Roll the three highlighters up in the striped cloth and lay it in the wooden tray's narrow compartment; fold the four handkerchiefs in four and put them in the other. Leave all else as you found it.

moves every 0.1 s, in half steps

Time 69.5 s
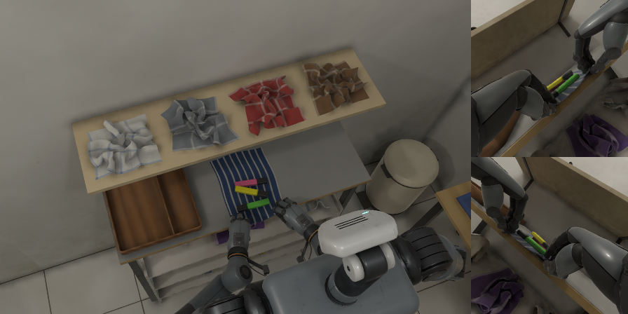C560 R546867407458574552453433557000t518541621i524558624m506558624r487556621e649802344 L515867396501577564498564423000t517462624i524449625m506450624r487452621e461804291

R501500498498500499500r500498500
R500500500t500502499i500497499m500498500
Rr500498500
hold
hold
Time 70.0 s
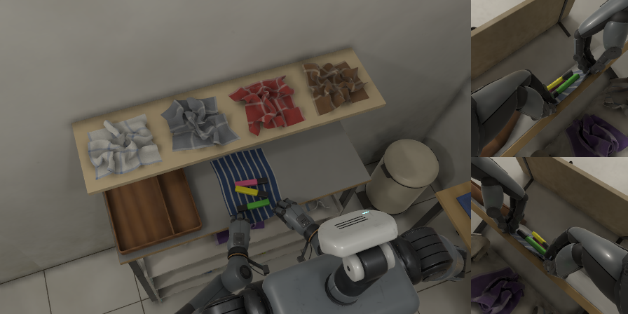C560 R546867407458574552453433558000t518541621i524557624m506556624r487553621e649802344 L515867396501577564498564423000t517462624i524449625m506450624r487452621e461804291

hold
hold
R500494500498500499500 L499498502
R499488502497500497500e505500485 L499492504498500499500
R498484506494500494500e504502478 L500484506494498500500
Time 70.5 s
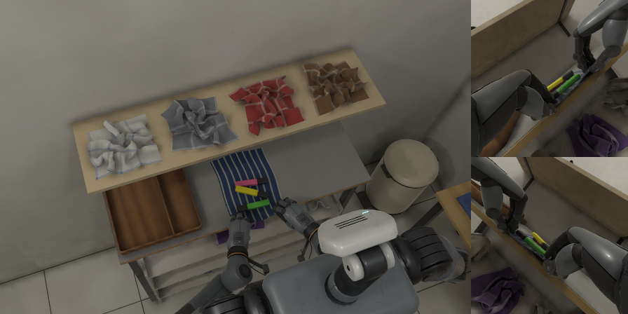C560 R546866407459576551452435559000t518541621i524557624m506556624r487553621e650802343 L515866396501578563499563422000t517462624i524449625m506450624r487452621e461803291

R495480507490500492500 L500478506492498499500
R495478509488500492500 L499478510490500499500
R495480513487500489500 L498480512487500500500i499507498
R494478517489500490500t500503499i500497499 L497480514487500500500t501490497
R494480517490500492500t500505499i500496499m500498500 L497482514487500500500i499508497
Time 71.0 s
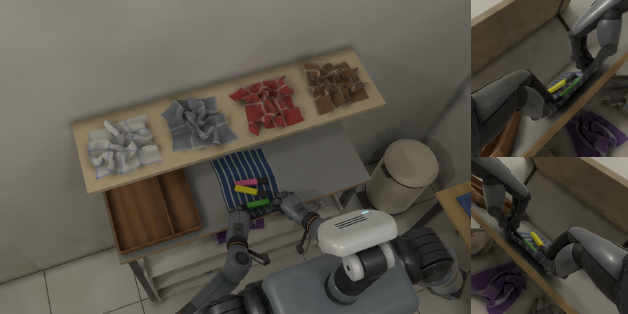C560 R545860410466585541446447566000t518541621i524557624m506556624r487553621e647805333 L514861399500584554500554416000t517462624i524449625m506451624r487452621e461803289

R493480519490500492500t501507498i500495498m500498499e489508502 L496484518485500501500
R493486521491500490500t501509497i500494498m500497499e501498532 L495486520485500501500
R491492520489500490500t501507498e508490556 L495490521485500499500
R493494521489500490500t500502500i500497500m500499500 L495490521485500499500
R493494519489500490500t500503499i500496499 L493492521487500502500
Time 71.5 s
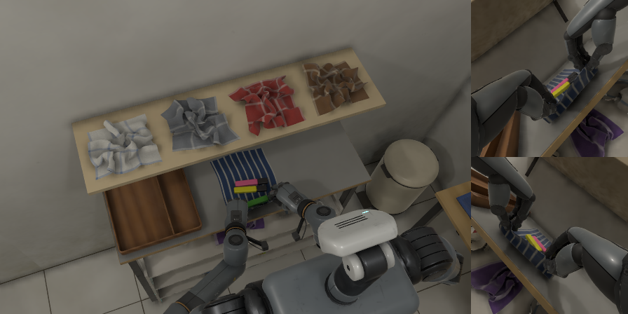C560 R543857415474591532442459570000t517542622i524557624m506555624r487553621e647804342 L513858405501591541500541409000t517462624i524449625m506451624r487452621e458802294

R493494521489500490500t500503499r500499500 L493492521487500502500
R491494520490500492500t500505498m500498499 L492494523485500501500
R493494521490500492500t500504499 L492494523487500500500
R492494523490500492500r500499500 L494494523487500500500
R492496523490500492500t501505499i500496499 L495496521487500500500
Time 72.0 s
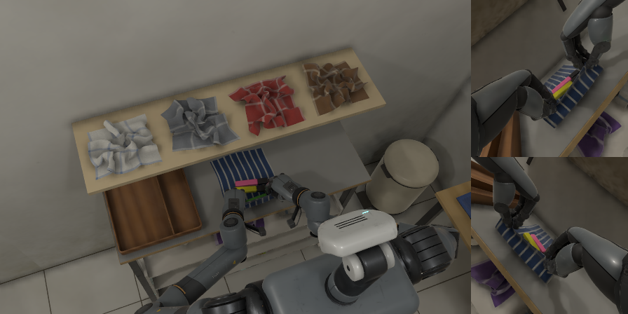C560 R541856421481596523439470574000t517542622i524557624m506555624r487552621e646800357 L511857410501596529499529404000t517462624i524449625m506451624r487452621e455799304

R490498522490500492500t501504499m500499500 L494496523489500500500
R492496523492500493500 L492496523489500500500t501490497
R492496523492500493500 L492496523489500500500
R493498521492500493500 L492496523489500500500
R492498523492500493500m500498499 L492498523489500500500
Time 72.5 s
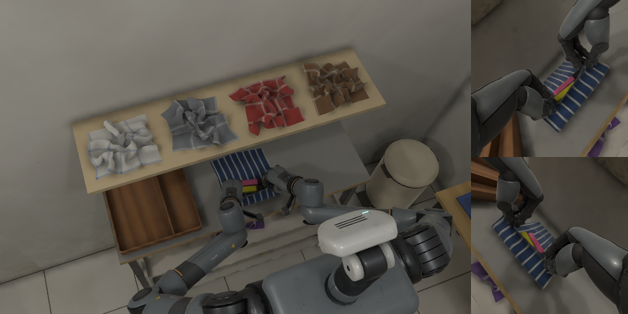C560 R539856426488598515438481576000t517542622i524557624m506555624r487551621e643797367 L509856416500598519499519402000t516462624i524449625m506451624r487452621e454796313

R492498523492500493500 L492498523489500500500
R490500522492500493500 L492498523489500500500
R490500522494500494500 L493500521491500501500
R493500521494500494500 L493500521491500501500
R493502521494500494500e482484532 L492500523492500499500
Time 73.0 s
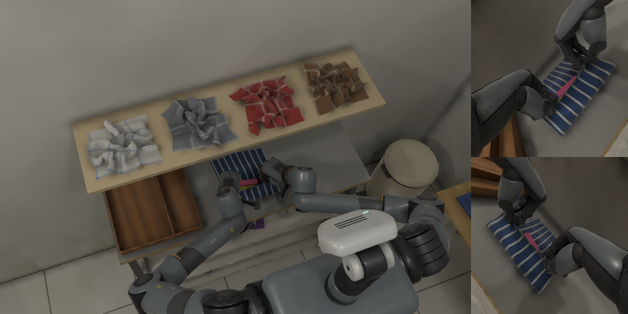C560 R537856432494600508437490577000t517542622i524557624m506555624r487551621e638794376 L507856422500600509499509400000t516462624i524449625m506451624r487452621e454793321

R492502523493500495500e482484532 L494500523492500499500
R492502523493500495500e481490523 L493502521491498501500
R492502516495500496500 L494502517494498500500
R494500511497500497500 L495500513496500501500
R499500504
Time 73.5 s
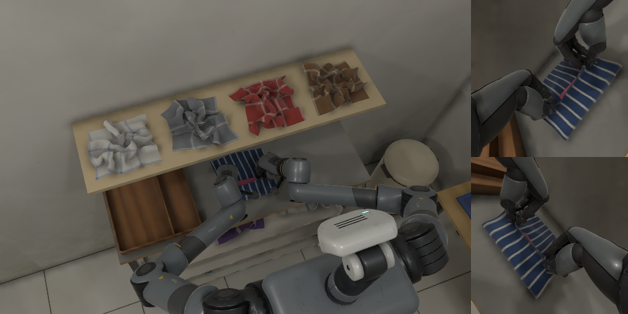C560 R535857437498600503437496577000t517542622i524557624m506555624r487551621e633792381 L505857426500600503499503400000t516462624i524449625m506450624r487452621e455791327

hold
hold
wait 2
R499500502 L499500502
R499500504 L499500504
R497502508498500499500 L497500508
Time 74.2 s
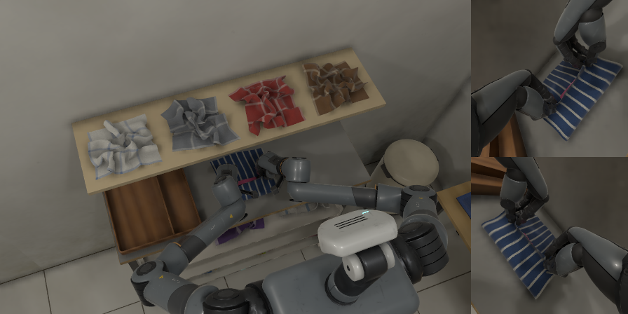C560 R535857437498600503437497577000t517542622i524557624m506555624r487551621e633792382 L505857427500600503499503400000t516462624i524449625m506450624r487452621e455791328

R497502509 L497500509498500499500
R497502509498500499500 L497502509
R497504509496498499500 L495504509498500499500
R496504511497498497500 L497504509498500499500
R496504511499500497500 L497502509496500501500
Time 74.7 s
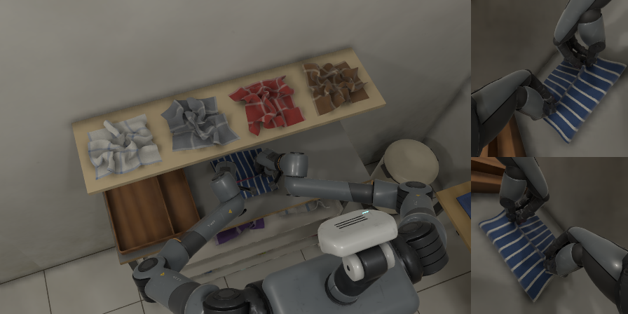C560 R534858440500600500436500577000t517542622i524557624m506555624r487551621e630791384 L504858429500600501499501400000t516462624i524449625m506450624r487452621e456790330

R497506509498500499500 L497504509
R497506509496500499500 L497504509497500501500
R497506508497500497500 L497506508496500499500
R497508508 L497508508496500499500
R497508508497500497500 L497508508496500501500
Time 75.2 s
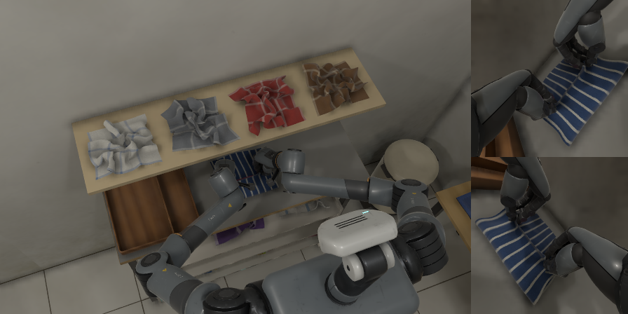C560 R533860442502600498436503577000t517542622i524557624m506555624r487551621e627790386 L503860432501600497499497400000t516462624i524449625m506450624r487452621e458789333

R498508506 L497508508
R498506506499500497500 L498508506497500501500
R499506504 L499506504
R499502502498500499500 L499502502498500499500
hold
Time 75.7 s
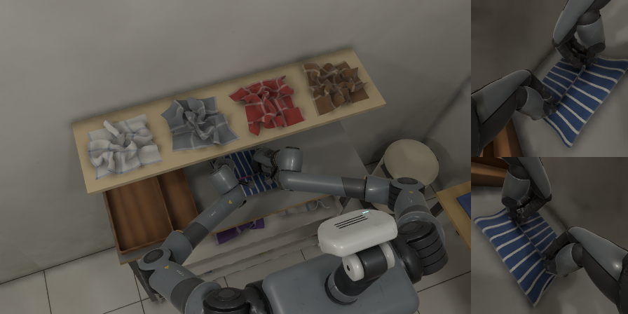C560 R533861444503600496436505577000t517542622i524557624m506555624r487551621e625790387 L503861433500600495499495400000t516462624i524449625m506450624r487452621e459789335

R500500500
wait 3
R502500501t500502499i500497499m500499500r500501500 L498500499t501492498i500505498m500500499r500499500
R501500503t500497501i500499500m500502501r500504500 L497502501t501498499i500498499m500495500r499493500
R501502504502502501500t500493501i500502500m500504500r499508500 L497502503502502501500t501500500i500496500
R500502506t500491501i500504500m500506500r499508500 L496500505t500507500i501489500m500490500r499492500
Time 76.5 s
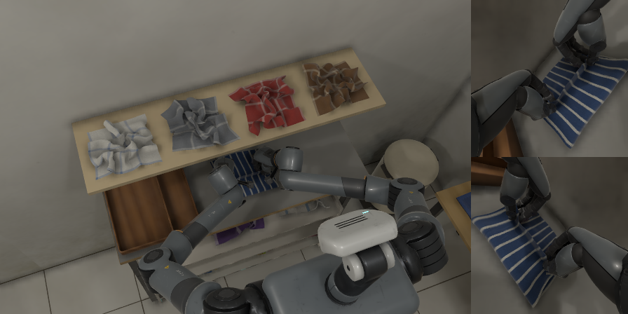C560 R533862444503600496437505577003t517538623i524557624m506557624r487557621e625790387 L502862433500600496498496400000t517461623i524446625m506446624r487446621e459789335

R500502506t500494501i500503500m500503500r500505500 L494500504t500504501i500495500m500496501
R500500506t500494500i500505500m500505500r500505500 L496500505t500507500i501493499m500493500r499492500
R500500506502500501500t500497500i500503500m500503500 L496502505t500502500i500499500m500498501r500496500
R500500506t500495500i500505500m500505500r500505500 L496500505502500501500t500506500i500495500m500494500r499493500
R497502508t500497500i500503500m500503500r500503500 L498500506t500502500i500498500m500498500r500497500
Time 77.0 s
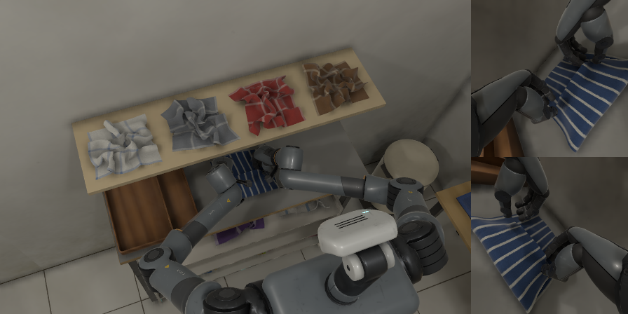C560 R533862446503600497437504577017t517530623i525564624m506564624r486564621e624790387 L501862435500600496498496400015t517469624i525437625m506438625r486437621e459789336

R496500511502500501500t500496500i500504500m500504500r500504500 L497502509502500501500t500506500i501495500m500494500r499494500
R495500513503500503500 L495500515504500499500t500501500i500499500m500498500r500499500
R496500518503500503500t500496500i500504500m500504500r500504500 L494500517t500506500i501495500m500494500r500495500
R493502519503500503500 L493500519504500499500t500502500i500498500m500498500r500498500
R493500521t500495500i500504500m500504500r500504500 L493500521t500506500i501494500m500495500r500495500
